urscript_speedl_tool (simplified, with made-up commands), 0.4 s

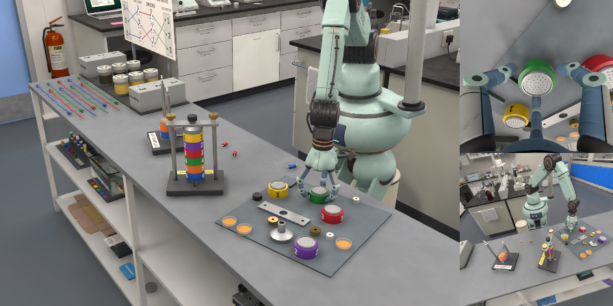R 255 751 1265, 0 100 0, -40 0 -92, 70, tips 0 -43 147, 38 22 146, -37 22 146. Base. Camera 783, -1 44 90, 100 2 0

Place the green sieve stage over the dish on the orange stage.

speedl(in_tool([0.001, 0.001, 0.010, 0.00, 0.00, 0.00]), a=5)
rq_move(157)
set_thumb([0.000, 0.011, 0.000])
set_index([-0.008, -0.007, 0.000])
set_middle([0.008, -0.003, 0.000])
set_base([0.000, 0.000, 0.000])
